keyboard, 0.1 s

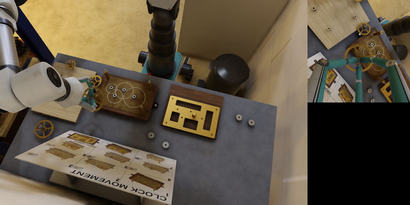R -215 729 315, 10 95 30, 98 -15 16, 8, tips 0 -11 199, 8 5 199, -9 5 199. Base. Camera 872, 0 93 38, 100 0 0

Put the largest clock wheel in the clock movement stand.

> d18 w8 k3 q1 j1 x8
